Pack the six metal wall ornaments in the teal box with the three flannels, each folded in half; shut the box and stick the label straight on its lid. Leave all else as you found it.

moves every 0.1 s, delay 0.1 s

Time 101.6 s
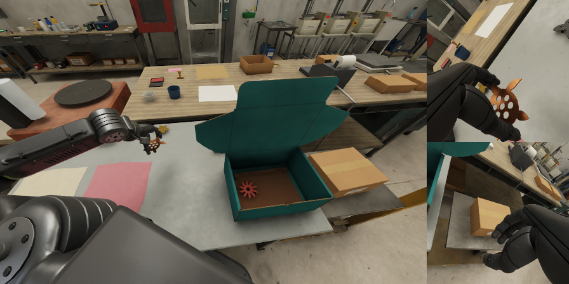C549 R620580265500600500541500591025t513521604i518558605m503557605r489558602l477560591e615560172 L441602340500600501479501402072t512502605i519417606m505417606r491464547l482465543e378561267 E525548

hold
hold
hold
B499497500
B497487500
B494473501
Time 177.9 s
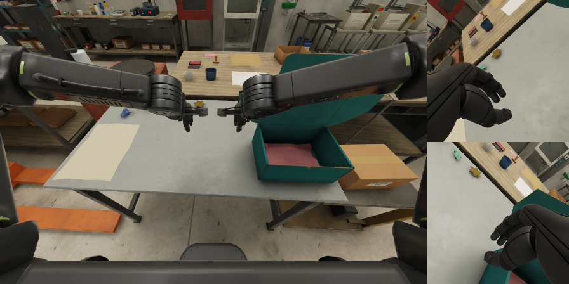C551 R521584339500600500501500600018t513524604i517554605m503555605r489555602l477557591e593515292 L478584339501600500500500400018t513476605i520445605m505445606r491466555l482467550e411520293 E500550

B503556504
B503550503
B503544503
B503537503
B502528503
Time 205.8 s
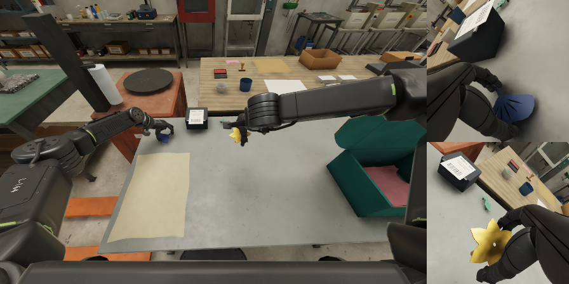C551 R524592336500600500500500600059t511500604i520573605m505570605r492536547l482535543e595527293 L436638377500600500426500433063t513499604i521425606m505422605r492467551l483467545e404570294 E500550

hold
L501498499t501491501r500499498l500499499
L501497498
L501495498
L500493498
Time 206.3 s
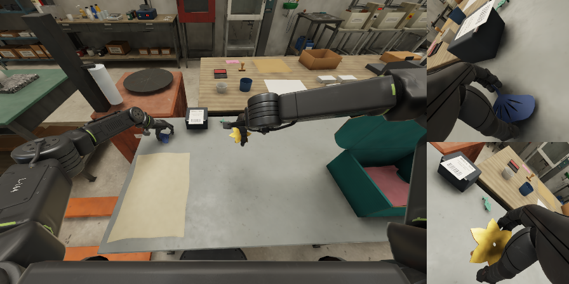C551 R524592336500600500500500600059t511500604i520573605m505570605r492536547l482535543e595527293 L436638377500600500426500433063t513499605i521425606m505423605r492466548l482467543e404570294 E500550

L501491497
L501489495i498506500r499499499l500499500
L502488493
L503487491e492489497
L505487488
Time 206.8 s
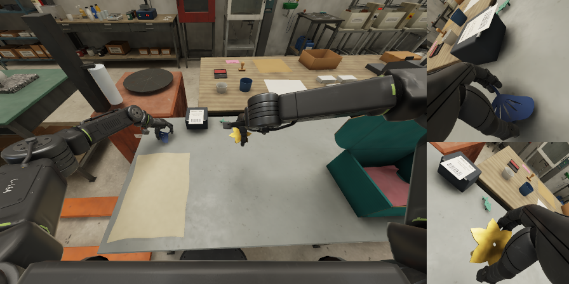C551 R524592336500600500500500600059t511500604i520573605m505570605r492536547l482535543e595527293 L436635376500600500426500433060t513498605i520426606m505424605r491465547l482466543e401567293 E500550

L506487485
L506488484
L506490485
L505491489
L503494492
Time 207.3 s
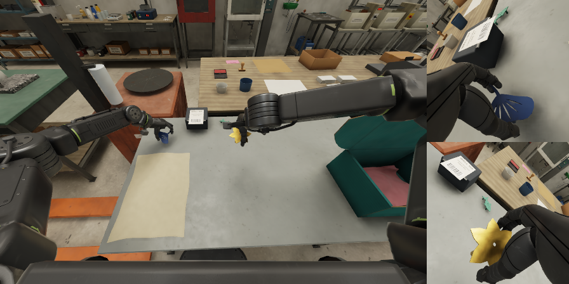C551 R524592336500600500500500600059t511500604i520573605m505570605r492536547l482535543e595527294 L438631371500600500426500433060t513498605i520426606m505424605r491465547l482466543e397564291 E500550

L502496495
Rt502508501
hold
hold
L502497497
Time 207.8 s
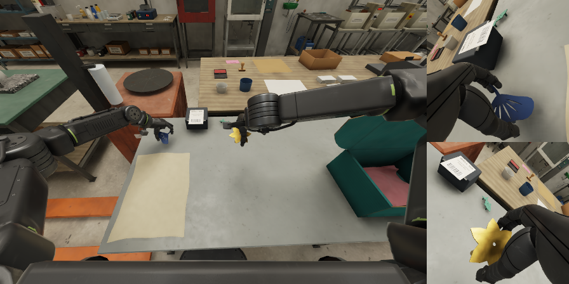C551 R524592336500600500500500600059t512500605i520573605m505570605r492536547l482535543e595527294 L439630370500600500426500433060t513498605i520426606m505424605r491465547l482466543e396563290 E500550

L504494494500498500500
L508489490500496500500
L511484487500494500500
L515479483500492500500
L517476481500491500500
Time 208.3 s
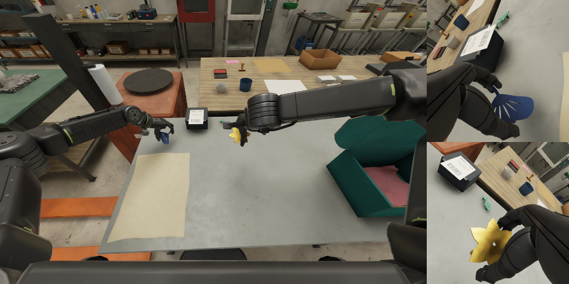C551 R524592336500600500500500600059t512500605i520573605m505570605r492536547l482535543e595527293 L442626367500600500430500429060t513498605i520426606m505424605r491465547l482466543e393559288 E500550

L519474479500489500500e490477492
L520472478500489499500e493477495
L520472478500488499500
L520472478500488499500
L521474478500488500500
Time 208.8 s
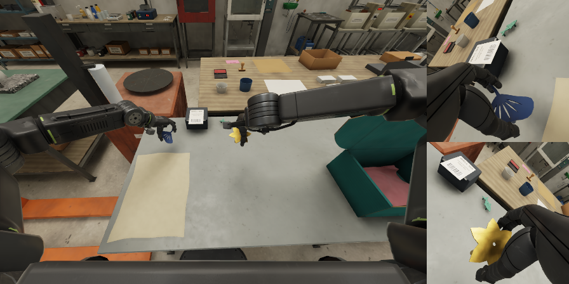C551 R524592336500600500500500600059t512500605i520573605m505570605r492536547l482535543e595527294 L449616359500600500441500419060t513498605i520426606m505424605r491465547l482466543e389551285 E500550

L521475478500488500500
Rt500507501 L523475478500487500500
L523476478500486500500
L524476477500486500500
L524476477500486500500
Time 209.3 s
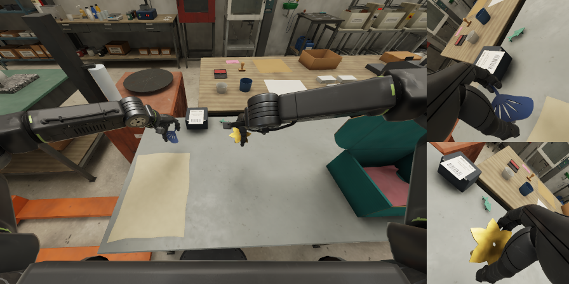C551 R524592336500600500500500600059t512500605i520573605m505570605r492536547l482535543e595527294 L457607351500600500456500410060t513498605i520426606m505424605r491465547l482466543e389547284 E500550

L524477477500486499500
L524477478500486500500t499492500m502502500r500499499
L524477478500486500500
L524477478499486500500e514486513
L522478479499487500500e515486513
